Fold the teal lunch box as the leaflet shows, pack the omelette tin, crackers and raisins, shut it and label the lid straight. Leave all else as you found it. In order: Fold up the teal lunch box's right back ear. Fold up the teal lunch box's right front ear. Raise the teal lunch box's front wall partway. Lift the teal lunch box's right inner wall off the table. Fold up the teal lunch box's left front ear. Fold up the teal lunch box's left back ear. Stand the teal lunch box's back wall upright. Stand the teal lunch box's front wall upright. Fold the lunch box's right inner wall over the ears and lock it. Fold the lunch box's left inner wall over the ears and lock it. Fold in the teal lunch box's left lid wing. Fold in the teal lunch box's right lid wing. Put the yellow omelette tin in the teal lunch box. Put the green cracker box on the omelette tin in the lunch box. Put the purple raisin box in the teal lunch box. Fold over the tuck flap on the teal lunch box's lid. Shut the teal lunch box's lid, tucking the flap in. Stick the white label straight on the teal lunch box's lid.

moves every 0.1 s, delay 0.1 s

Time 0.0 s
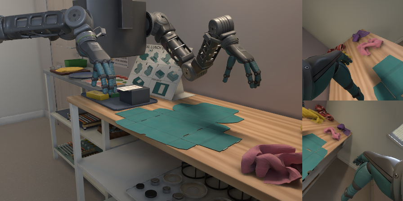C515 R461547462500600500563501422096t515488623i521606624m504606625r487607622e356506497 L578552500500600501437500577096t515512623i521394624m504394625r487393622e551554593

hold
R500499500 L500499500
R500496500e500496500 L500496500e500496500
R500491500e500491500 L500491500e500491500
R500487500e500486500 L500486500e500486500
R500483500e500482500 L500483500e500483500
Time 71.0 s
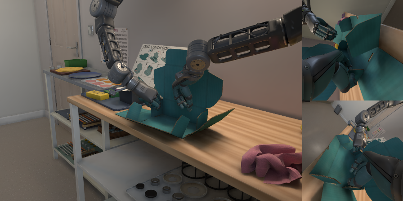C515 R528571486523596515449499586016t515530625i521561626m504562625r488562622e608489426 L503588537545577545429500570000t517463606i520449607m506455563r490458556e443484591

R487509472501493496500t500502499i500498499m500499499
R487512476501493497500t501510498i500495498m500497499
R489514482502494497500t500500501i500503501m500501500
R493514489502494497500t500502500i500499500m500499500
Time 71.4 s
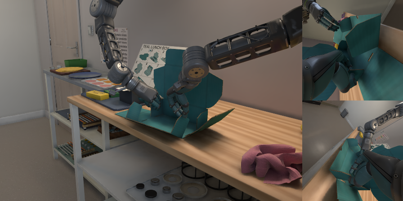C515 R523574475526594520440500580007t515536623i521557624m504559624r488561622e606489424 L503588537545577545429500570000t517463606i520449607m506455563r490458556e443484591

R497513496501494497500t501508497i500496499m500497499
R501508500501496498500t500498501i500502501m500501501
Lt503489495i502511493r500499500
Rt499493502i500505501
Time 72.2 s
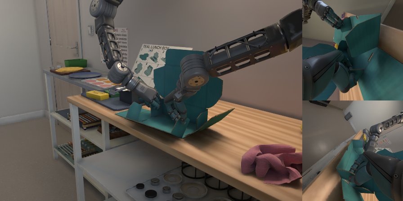C515 R522578473528593524435500576004t515537624i521556625m504556625r488557622e604490425 L503588537545577545429500570000t517463606i520449607m506455563r490457556e443484591

Rt500504500i500495500m500495500r500495500
Rt500503499i500499499m500499499r500494500
Rt501512495i499496497m500498498
Rt502520492i499492496m500497497r500497499
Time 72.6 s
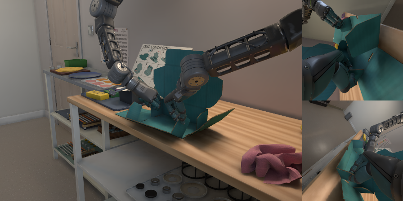C515 R522578473528593524435500576001t515538625i521553625m504553625r488552622e604490425 L503588537545577545429500570000t517463606i520449607m506455563r490457556e443484591

R501501501t503521491i499490496m500495498r500496498
R504500505498500502500i500489496m501495498
R509499509497500503500r501496498
R514499514496500504500
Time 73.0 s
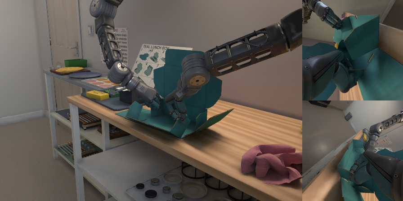C515 R523578475526594522435500576000t516540624i521553625m504553625r487551622e604490425 L503588537545577545429500570000t517463606i520449607m506455563r490457556e443484591

R515501515496500505500t501519492e516497507
R517504517496500505500t501520492
R517508517497500505500 L501502502501500499500
R517512516497500504500 L501503502505501495500
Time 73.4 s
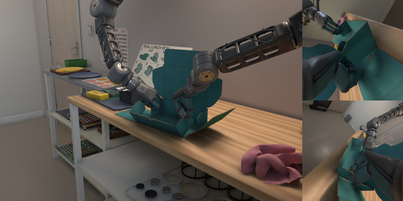C515 R529579480519597517435500576000t515540624i522552625m505553625r488550621e611489427 L503588537545577546429500570000t518463606i519449607m506455563r490457556e443484591

R516515514496500504500m500493497r500499499 L500503501510501490500
R511516510 L500503501512502488500
R506516506 L500503501512502487500
R501511502 L500503501513502487500
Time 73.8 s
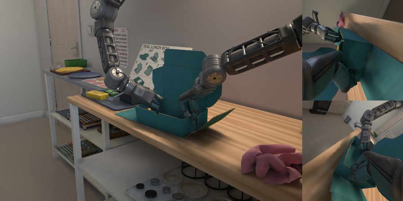C515 R533583486515598513435500576000t514541624i522552625m505554626r487550621e615488431 L503588537556563553431500572000t518463606i519449607m506455563r490457556e444486587

L500502501512502488500
L500502501508501492500
Rt504519492i498490496m500492495r501497499
hold
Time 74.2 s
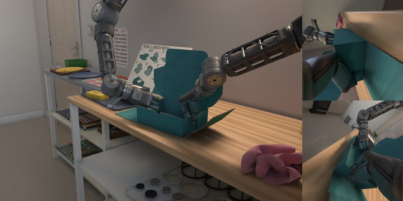C515 R533584487514598513435500576000t514541624i522552625m505554626r487551622e614489431 L504587538564549559432500573000t518463606i520449607m506455563r490457556e446490582

Lt501488493i502510493
R500500499500500500500
hold
hold
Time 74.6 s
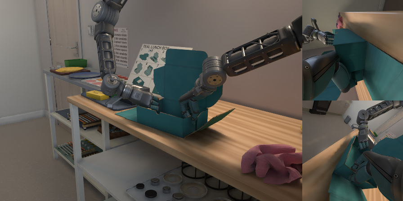C515 R533584487514598513435499576000t514541623i521553625m504555626r487551622e614489431 L503587538564550559432500573000t518463606i519449607m506455563r490457556e446490582

Rt505518493r501496498
hold
R500500500500500500500
hold
hold
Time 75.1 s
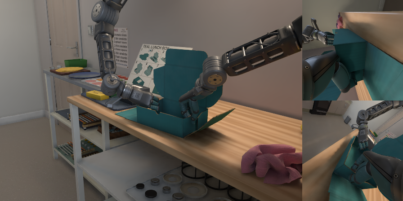C515 R533584487513598512435499576000t515540624i521553625m504554626r488551622e615489431 L503587538564550559432500573000t518463606i519449607m506455563r490457556e446490582

hold
Rt503514495i499493497m500493497r500497499 L499504501504500497500
R500499499t501505499i500497499m500498499r500499500 L499504501505500496500
R501493499500500498500t500499500i500501500m500501500r500501500 L499505501505500496500
R502484500t500497500i500503500m500503500r500504500 L499506501505500495500
R502472502t500495500i500505500m500505500r500505500
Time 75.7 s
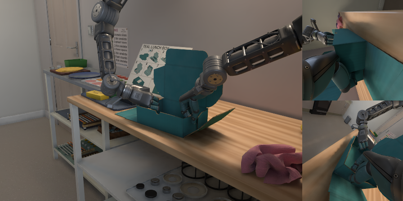C515 R534583487514598512435500576000t515539624i521554625m504555626r487551622e615489431 L504587538564549559432500573000t518463606i519449607m506455563r490457556e446490582

R505464502501501500500t500482500i500518500m500517500r501517500 L499506500505500496500
R512466494502501500500t500479500i500520500m500515499r501521500
R520474485504502501500t500484500i500517500m500514499r501516499
R527480477509505502500i500508500m500508500r500511499e513463473
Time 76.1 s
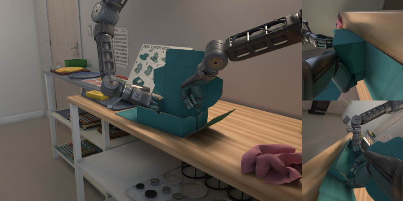C515 R536570487515598514435499576029t515524624i521569625m504569626r488567622e619483427 L503587538564548559432500573000t518463606i519449607m506455563r490457556e446490582

R529484473513508503500m500505500e511460473
R531493469515509503500e510466481
R532502467516509503500e509476489
R532509467517509504500e506488496
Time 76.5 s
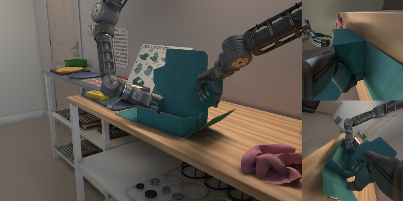C515 R548563478514595527443485581045t515517624i521577625m504577625r488578621e624467417 L503587538564549559432500573000t518463606i519449607m506455563r490457556e447490582

R532513467517509504500
R532515468517509504500
R530516469516509504500
R518522480511506503500
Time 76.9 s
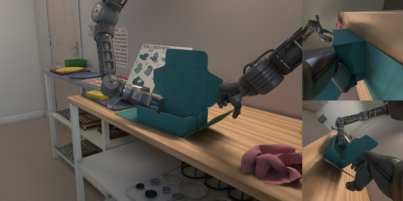C515 R562568465513587548456462581045t515517624i521577625m504577625r488578621e625465416 L503587538564549559432500573000t518463606i519449607m506455563r490457556e446490582

R503529495
R490527511
R482518518
R479500520
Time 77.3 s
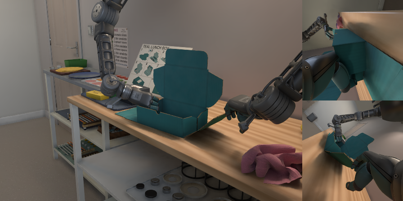C515 R565578462513582556461453579045t515517624i521577625m504577625r488578621e621475420 L503587538564549559432500573000t518463606i519449607m506455563r490457556e446490582

R479484520
R480477519
R479478520
R478482522
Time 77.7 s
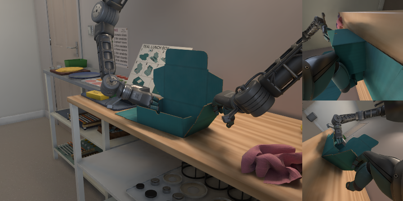C515 R556574471514582555461454580045t515517624i521577625m504577625r488578621e619477420 L503587538564549559432500573000t518463606i519449607m506455563r490457556e446490582

R478486522t500498500i500503500m500502500r500502500
R480492523501500501500
R484497524502498501500i500503500m500502500
R488502524502497501500i500503500
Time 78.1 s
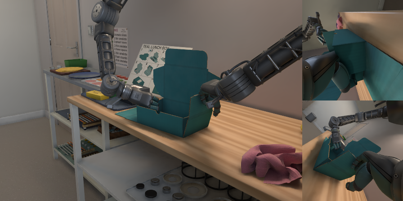C515 R547568480513582555461453579048t514516624i521578625m504578625r488579621e617479421 L503587538564549559432500573000t518463606i519449607m506455563r490457556e446490582

R488504524502497501500
R489508522502497501500
R490512520502497501500e496516517
R493516518502497501500i501503501
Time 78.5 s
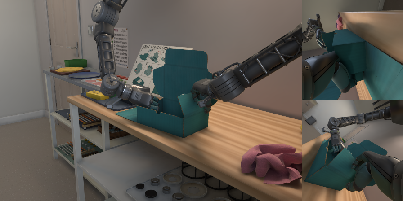C515 R542570490510581558459450576048t514515624i521578625m504579625r488580621e615484425 L503587538564549559432500573000t518463606i519449607m506455563r490457556e446490582

R494518515502497501500i501504501
R496515510497496497500
R497510507490495492500
R498506504485494488500
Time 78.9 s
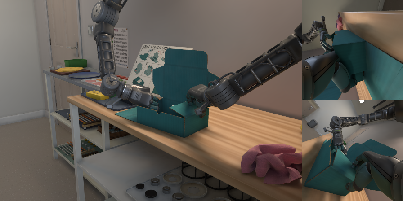C515 R539576496508580560455449573050t514515624i521581626m504579625r488580621e613490431 L503587538564549559432500573000t518463606i519449607m506455563r490457556e446490582

R498505504484494487500
R498506503484494488500i501499500
R498506503485494488500
R499506503485494487500i501498500
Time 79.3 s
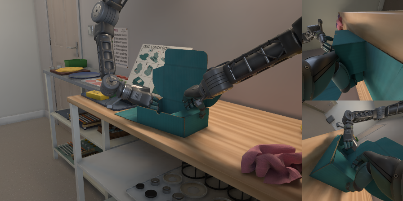C515 R538579498518589543442474577050t514515624i521582626m504579625r488580621e612488428 L503587538564549559432500573000t518463606i519449607m506455563r490457556e446490582

R499507503485494487500e495509508
R499507502484494488500e496512514
R500508501484494488500i500498499e496512517
R499506500489496491500
